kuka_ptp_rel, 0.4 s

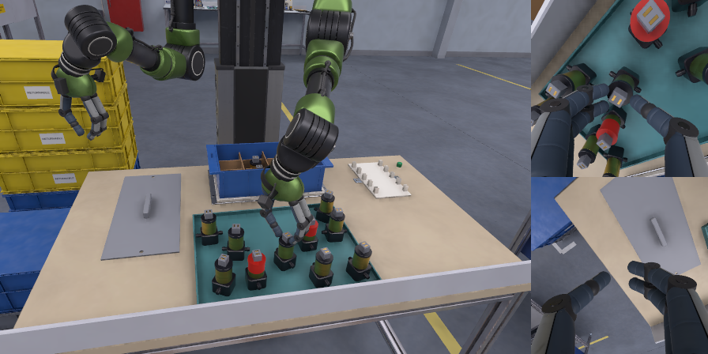R joints 31 -3 119 -42 -107 -111, 343 -461 222, 0 0 -100, 45 89 0, 21, tips 0 -20 146, 12 18 146, -12 18 146. L joints -22 41 34 26 -87 63, 619 -27 91, 15 14 -98, -69 -70 -20, 25, tips 0 22 146, 12 -21 147, -12 -20 146. Torso joints 844. Base. Camera 1145 -202 561, -83 19 -52, 19 98 5

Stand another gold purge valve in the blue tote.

R: GRIP(21.6)
L: PTP_REL {A1 0.01, A2 0.05, A3 -0.11, A4 0.00, A5 0.04, A6 -0.03}
L: GRIP(9.0)
L: SET_thumb({thumb_x 0.0, thumb_y -10.3, thumb_z 0.3})
L: SET_index({index_x 0.0, index_y 8.5, index_z 0.2})
L: SET_middle({middle_x 0.0, middle_y 7.7, middle_z 1.4})
